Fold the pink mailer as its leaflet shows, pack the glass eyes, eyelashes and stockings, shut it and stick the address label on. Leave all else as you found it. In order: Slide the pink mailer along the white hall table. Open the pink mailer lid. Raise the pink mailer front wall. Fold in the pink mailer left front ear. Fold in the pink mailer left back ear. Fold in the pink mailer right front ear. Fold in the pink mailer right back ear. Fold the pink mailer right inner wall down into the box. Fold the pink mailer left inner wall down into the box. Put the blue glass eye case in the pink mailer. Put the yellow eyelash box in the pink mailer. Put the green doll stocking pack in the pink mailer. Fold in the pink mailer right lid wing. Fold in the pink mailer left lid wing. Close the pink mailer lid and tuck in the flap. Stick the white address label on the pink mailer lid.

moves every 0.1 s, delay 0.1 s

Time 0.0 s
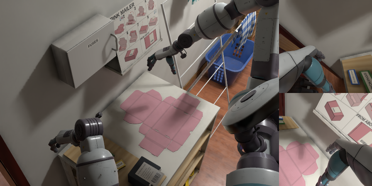C546 R530771562500600500403500524119t521486652i530630654m506630655e634640531 L427768426500600500597500476119t522514652i530370654m506370654e488766322

hold
B500502500
B500509500
B499517500
B499524500
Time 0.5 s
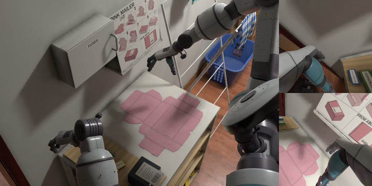C546 R529772560500600500403500524119t521486652i530630654m506630655e633640530 L427768424500600500597500476119t522514652i530370654m506370654e487766320

B499528500
B499530500
B499529500
B499524500
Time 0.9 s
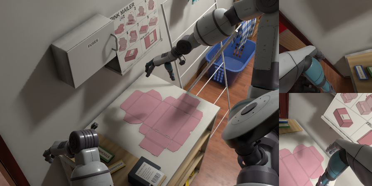C546 R527771547500600500403500524119t521486652i530630654m506630655e631640519 L424768411500600500597500476119t522514652i530370654m506370654e485766309

B499518500
B499510500
B499504498
B497505491
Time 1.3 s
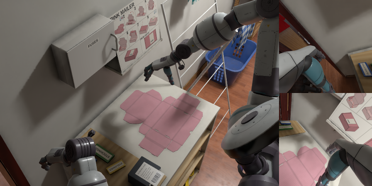C546 R525771540500600500403500524119t521486652i530630654m506630655e629640510 L423768404500600501597500476119t522514652i530370654m506370654e484766301

B493512481
B488520470
B485527462
B483531456
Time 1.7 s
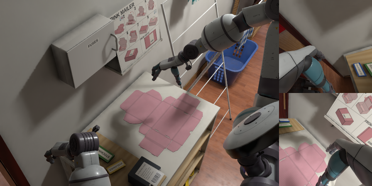C546 R539772541500600500405500530119t521486652i530630654m506630655e638640505 L427768412500600500595500469119t522514652i530370654m506370654e481766303

B482534452
B481534451
B482533452
B483531455
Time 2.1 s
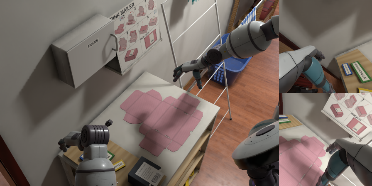C546 R567771536500600500410500544119t521486652i530630654m506630655e660640486 L438768424500600500590500456119t522514652i530370654m506370654e476766309

B486527461
B488521469
B492514479
B496507489
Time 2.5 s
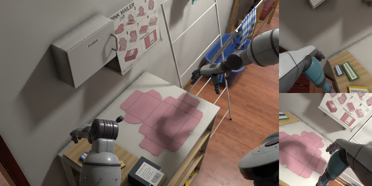C546 R588771529499600500416499553119t521486652i530630654m506630655e676640469 L448767432500600500584500446119t522514652i530370654m506370654e472766315

hold
hold
hold
hold
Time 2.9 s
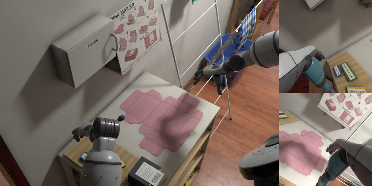C546 R590771529500600500416500554119t521486652i530630654m506630655e678640466 L448768434500600500584500445119t522514652i530370654m506370654e471766316

hold
hold
hold
hold
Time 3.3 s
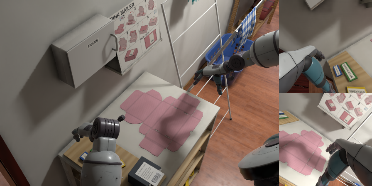C546 R590771529500600500416500554119t521486652i530630654m506630655e678640466 L448768434500600500584500445119t522514652i530370654m506370654e472766316

R500498500 L500498500
R500493500e497492498 L500493500e503502505
R500487500e495485498 L500486500e506501508
R500482500e495480498 L500481500e507495508
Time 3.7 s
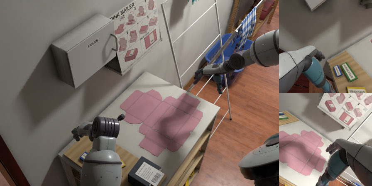C546 R590769529500600500416500554119t521486652i530630654m506630655e678639465 L448765434500600500584500445119t522514652i530370654m506370654e472766317

R501479500e496477497 L500477500500500501500e506490507
R500474500e497475494 L501473500e506486508
R500474500500500501500e498476495 L501474500e505484507
R500476500e498477496 L500476500e505483505
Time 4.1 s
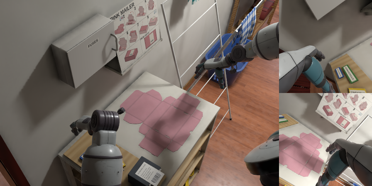C546 R590758529499600500416499554119t521486652i530630654m506630655e676629463 L449754434500600501584501445119t522514652i530370654m506370654e475762320

R500479500e499479498 L500478500e505483503
R500480500e499479499 L500479500e505483503
R500479500e498478498 L500478500e505482503
R501479500501500500500e499478498 L500479500e505482502
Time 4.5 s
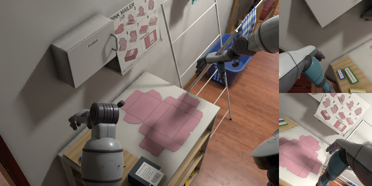C546 R590749529499600500416499554119t521486652i530630654m506630655e676619462 L448744434500600500584501445119t522514652i530370654m506370654e477754322

R501479500e499478499 L500479500e506482502
R500478500e499477499 L500477500501500501500e506481501
R500477500e499477499 L500477500e506480501
R500479500e499478499 L500478500e507479501
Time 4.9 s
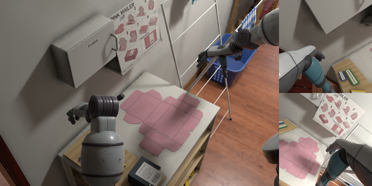C546 R590739529499600501416498554119t521486652i530630654m506630655e675610461 L448734434499600501584502445119t522514652i530370654m506370654e479746323

R500480500e499478500 L501479500e508479502
R500481500e499478501 L501481500e509480500
R500480500e499478500 L500480500e510479500
R501480500e498478500 L500480500e510479501
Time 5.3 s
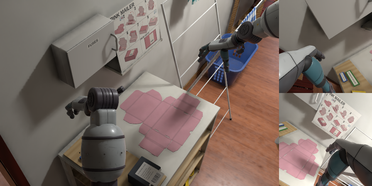C546 R590731529499600501416498554119t521486652i530630654m506630655e675600461 L449726434499600501584502445119t522514652i530370654m506370654e482737324

R501481500e497479500 L500483500e512480501
R500485500e496481502 L500487500e514482500
R499491500e495484505 L499493500499500499500e515485499
R500498500499500499500e494491505 L499501500e513494501
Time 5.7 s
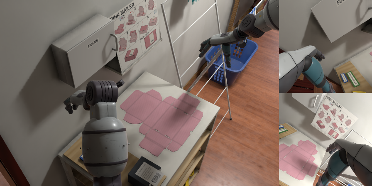C546 R590722529498600501416498554119t521486652i530630654m506630655e673591461 L449718434499600501583501445119t522514652i530370654m506370654e488728324

R500504501e494498503 L499507501e508504503
Re496501501
L499497500500500500500
L500492499
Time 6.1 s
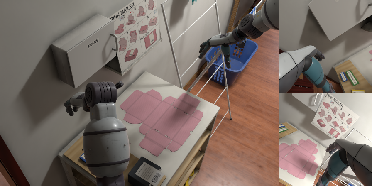C546 R590724529500600500416500554119t521486652i530630654m506630655e670589464 L448721434500600500584500445119t522514652i530370654m506370654e492728324

hold
hold
hold
R500500501
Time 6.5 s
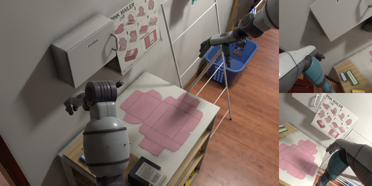C546 R590723529499600500416499554119t521486652i530630654m506630655e671589463 L449720433500600500584500445119t522514652i530370654m506370654e491728325

R500501502501501500500
R501501503501501501500
R502502503501500501500
R503503504502500502500
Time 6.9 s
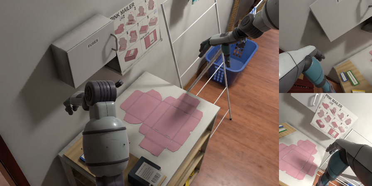C546 R590724530499600501416498555119t521486652i530630654m506630655e672589464 L448720434500600500584500445119t522514652i530370654m506370654e491727325

R503504505502501502500
R503505505502501502500
R503505506502501502500
R503506506503501503500
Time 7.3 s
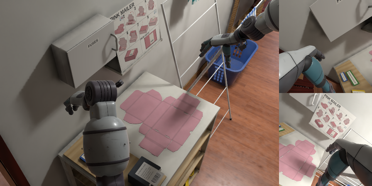C546 R591726532496600504417495556119t521486652i530630654m506630655e677593467 L449720434500600500584500445119t522514652i530370654m506370654e491727325

R503507506503501503500
R504509507503501503500
R503509507503502503500
R503511507503502503500
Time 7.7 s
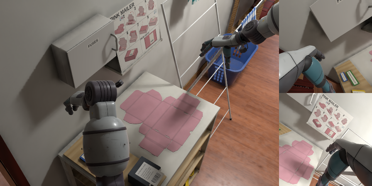C546 R592729535492599508418489557119t521486652i530630654m506630655e685599471 L449719434500600500584500445119t522514652i530370654m506370654e491727325

R502511507503502503500
R501512507504502504500
R501513506504502504500
R501514506504502503500
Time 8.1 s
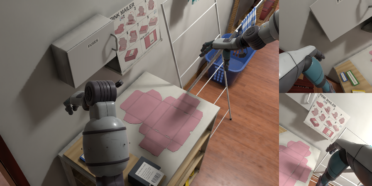C546 R593734539487598513421481559119t521486652i530630654m506630655e695609476 L448720434500600500584500445119t522514652i530370654m506370654e491727325

R500514506504502503500
R498515504504503504500
R497516503504503504500e524539512
R496516503504503503500e522541512
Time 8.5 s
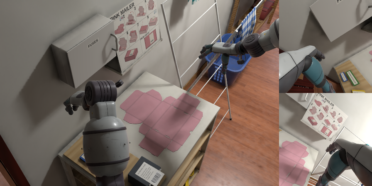C546 R592740541482597519425474560119t521486652i530630654m506630655e704622482 L448720434500600500584500445119t522514652i530370654m506370654e491727325

R495517502503503503500e519542511
R493517501503503503500e516543511
R491518499503503503500e515545510
R489516498504503503500e513546509
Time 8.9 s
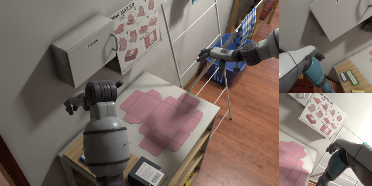C546 R590747542479595523428469562119t521486652i530630654m506630655e712640487 L449720434501600500584499445119t522514652i530370654m506370654e491728325

R489519496503504503500e509548509
R487516495503504503500e506548508
R485515494503503502500e505549507
R484516493502503502500e502550506
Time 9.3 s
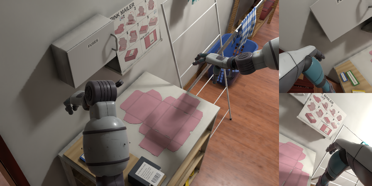C546 R585754541476593529433463564119t521486652i530630654m506630655e716660490 L448719434500600500584500445119t522514652i530370654m506370654e491727325

R483516492502503502500e499550505
R481515490502504502500e496549504
R480512489502504502500
R480513487501503501500
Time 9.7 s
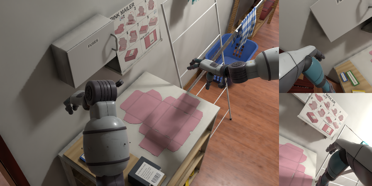C546 R577760538475591533438459567119t521486652i530630654m506630655e716682493 L449719434500600500584500445119t522514652i530370654m506370654e491727325

R478509486501503501500e488547501
R477509484501503501500e485545501
R477509483501502501500 L500501500
R477508483500502501500
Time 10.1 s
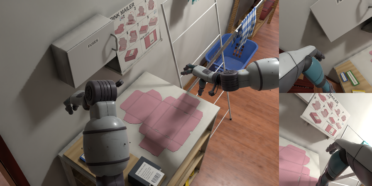C546 R567765531475590535442457570119t521486652i530630654m506630655e711702493 L449719434500600500584500445119t522514652i530370654m506370654e491727325

R476505483500502501500
R476504481500502500500
R477504480500502500500
R477502480500502500500e476537494
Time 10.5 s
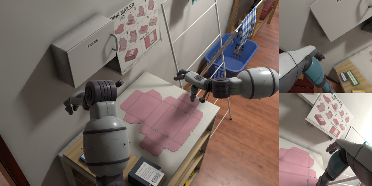C546 R558768524475590535444457571119t521486652i530630654m506630655e702720493 L449719434500600500584500445119t522514652i530370654m506370654e491727325

R478501480500502500500e475536493
R479500480499502500500e475532493
R479500480e475529494
R479496481499501500500e475526494
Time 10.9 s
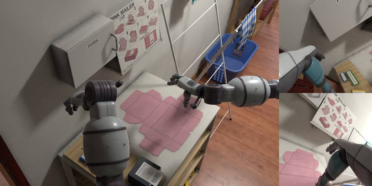C546 R548768514476591535447458574119t521486652i530630654m506630655e692735490 L449720434500600500584500445119t522514652i530370654m506370654e491727325

R481497480e475524493
R482496481499500500500e476521493
R483497481499500499500e477519493
R485497482e477518493
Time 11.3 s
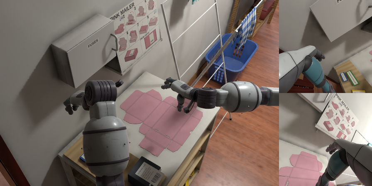C546 R540767507477591534447459575119t521486652i530630654m506630655e681745487 L448719434500600500584500445119t522514652i530370654m506370654e491727325

R486495484499500500500e479516493
R487496485e481514493
R488495486499500500500e481512494
R490496487e483510495
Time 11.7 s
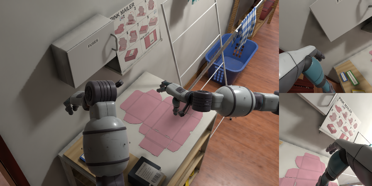C546 R533765499477592532447461575119t521486652i530630654m506630655e672753484 L448719434500600500584500445119t522514652i530370654m506370654e491727325

R491498488499500499500e485509495
R492496490e487507495
R494497492
R496499494
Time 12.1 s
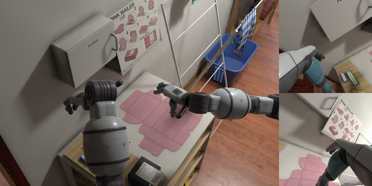C546 R530763494478592531447462576119t521486652i530630654m506630655e665756481 L448719434500600500584500445119t522514652i530370654m506370654e491727325

R497499496
R497498497499500500500
hold
hold
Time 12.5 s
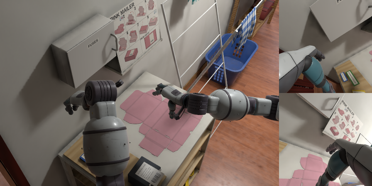C546 R529763492478593530447463576119t521486652i530630654m506630655e663758481 L449719434500600500584500445119t522514652i530370654m506370654e491727325

hold
B500499500
B500496500
R500500500 B499491499
B498486498
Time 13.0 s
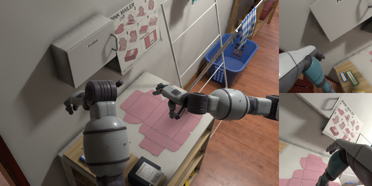C546 R529763493479593531447463576119t521486652i530630654m506630655e663758481 L449719434500600500584500445119t522514652i530370654m506370654e492727325

R502500502500500500500 B498481498
R502500502 B497477497
B497473497
B497470497
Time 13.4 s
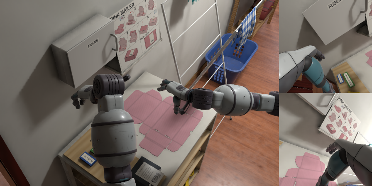C546 R536763501479593531448463577119t521486652i530630654m506630655e669758487 L456719443500600500583500444119t522514652i530370654m506370654e497727332

B496468497
B496466496
B496464496
B496463496
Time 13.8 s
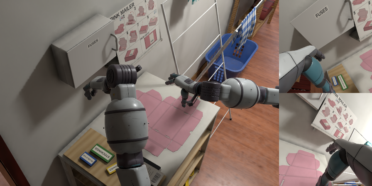C546 R547763513479593531448463577119t521486652i530630654m506630655e679758497 L466719456500600500582500443119t522514652i530370654m506370654e505727344

B495463496
B495464495
R500500499 B496465496
B496467496
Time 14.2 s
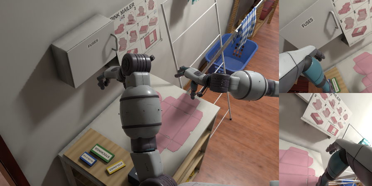C546 R558763525480593531449463578119t521486652i530630654m506630655e692758509 L477720469500600500582500443119t522514652i530370654m506370654e516727359

B497470497
B497473497
B497477497
B498481498
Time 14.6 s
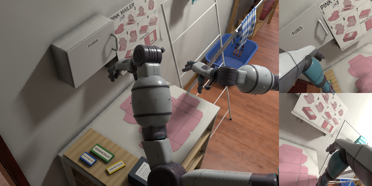C546 R570763537480593531450463578119t521486652i530630654m506630655e702758519 L488719482500600500581500442119t522514652i530370654m506370654e525727370

B498485498
B499490499
B499495499
hold
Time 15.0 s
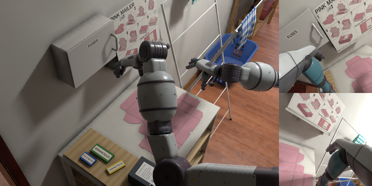C546 R575763542480593531451463579119t521486652i530630654m506630655e708758524 L492719487500600500581500441119t522514652i530370654m506370654e529727376

hold
hold
hold
hold
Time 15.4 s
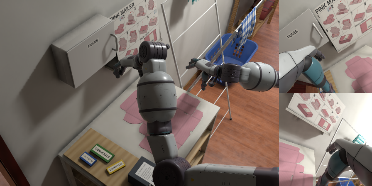C546 R575763541480593532451463579119t521486652i530630654m506630655e708758524 L492719487500600500581500441119t522514652i530370654m506370654e530727376

R496505506t500502501i500498501m500498500 L502509500501500501500t500498501i500502501m500502500
R491512511t500505501i500495501m500494500 L503520499502500503500t500495501i500505501m500506500
R483522520t500508501i500492501m500491500 L504539499503500505500t500492501i500508501m500509500
R476530529t500510501i500491500m500490500 L506552499505500507500t500490501i500509500m500510500
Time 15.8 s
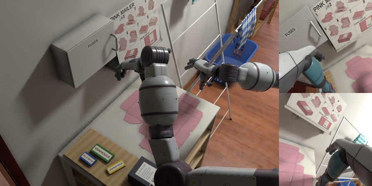C546 R573765544480593531451463579118t521489653i530627654m506628654e707758523 L493724487498600501581502441118t522511653i530373654m506372654e531731374

R472536535501499501500t500510500i500490500m500490500e486505497 L508562498506500507500t500490500i500510500m500510500
R471538537t500502500i500499500m500499500e484504497 L509565498506500508500t499498500i500501500m500501500
R471540535t500510501i500495501m500496500e481506495 L509565498506499509500t500490501i500505501m500504500
R472543531t500502500i500498500e478509492 L509566498506499509500t500498500i500502500
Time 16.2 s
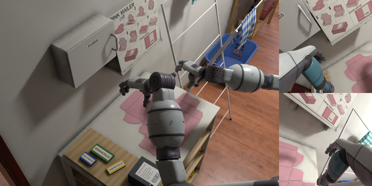C546 R560782560480593532450463578098t522499653i530617655m506618654e700761522 L496752487486598510580518442098t521501653i530383655m506382654e538748363

R475546525t500503500m500495500e479511490 L509567498507500508500t500497500m500505500
R478545519i500498499e480510489 L509565499507500508500i500502499e525532474
R483534512t500507500i500497500m500497500 L504561500506500507500t500493500i500503500m500503500e523526481
R490521507t500499500i500501500m500499500 L498558504504500506500t500501500i500499500m500501500e521521490
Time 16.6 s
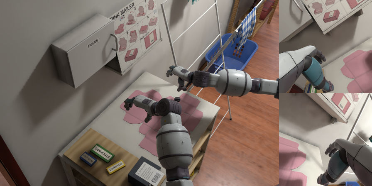C546 R549801571480593531450463578088t522504654i530612655m506613654e690764518 L499780487474595519577532445089t521496654i530387655m506387654e548763351

R496510503t500502500i500497500m500498500 L490555508t500498500i500503500m500502500e517516501
R499504500t500497500i500500499m500501500 L485549512501500501500t500503500i500500499m500499500e512511509
R500501500500500501500i500500499 L486536511501500501500i500500499m500499500e507506511
R500501500i500502500m500501500 L490523507i500498500m500499500
